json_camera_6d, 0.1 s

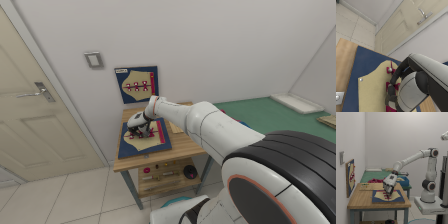R -164 144 688, 5 69 72, -95 -18 24, 0, tips 24 52 155, 27 79 157, 9 64 89, -14 61 80, -32 60 72. Base. Head -14 37. Camera 553, 0 -80 -60
{"arm": {"position": [-0.164, 0.144, 0.688], "rotation": [-0.297, 0.698, -0.651, -0.954, -0.181, 0.241], "gripper": 0.000, "thumb": [0.024, 0.052, 0.155], "index": [0.027, 0.079, 0.157], "middle": [0.009, 0.064, 0.089], "ring": [-0.014, 0.061, 0.080], "little": [-0.032, 0.060, 0.072]}, "base": [0.000, 0.000, 0.000], "head": [-0.238, 0.638]}

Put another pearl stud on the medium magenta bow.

{"arm": {"position": [-0.165, 0.143, 0.686], "rotation": [-0.297, 0.698, -0.651, -0.954, -0.181, 0.241], "gripper": 0.000, "thumb": [0.024, 0.051, 0.155], "index": [0.026, 0.080, 0.157], "middle": [0.009, 0.064, 0.089], "ring": [-0.014, 0.061, 0.080], "little": [-0.031, 0.059, 0.072]}, "base": [0.000, 0.000, 0.000], "head": [-0.237, 0.639]}
